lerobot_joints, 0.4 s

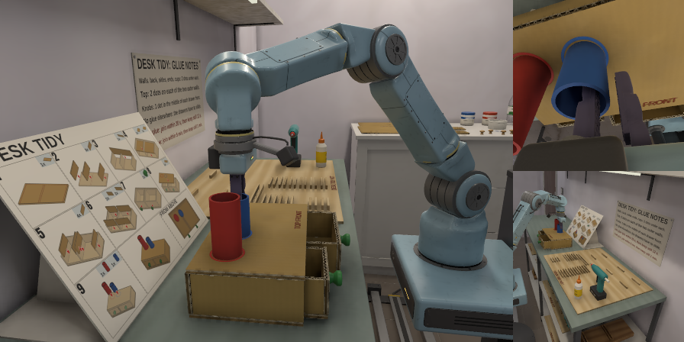R joints -28 34 15 71 -36 90 17, 523 347 994, 0 0 -100, 0 -100 0, 15. Torso joints 404. Base. Camera 378 915 1205, 18 -95 -26, -98 -18 -3
{"j1.pos": -28.1, "j2.pos": 34.2, "j3.pos": 15.4, "j4.pos": 71.5, "j5.pos": -35.5, "j6.pos": 90.1, "j7.pos": 16.5, "grip.pos": 21, "t1.pos": 404.5, "forward.pos": 0.0, "left.pos": 0.0, "turn_left.pos": 0.0}

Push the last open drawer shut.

{"j1.pos": -28.3, "j2.pos": 33.4, "j3.pos": 15.2, "j4.pos": 68.9, "j5.pos": -36.7, "j6.pos": 94.0, "j7.pos": 14.3, "grip.pos": 21, "t1.pos": 404.5, "forward.pos": 0.0, "left.pos": -0.1, "turn_left.pos": 0.0}
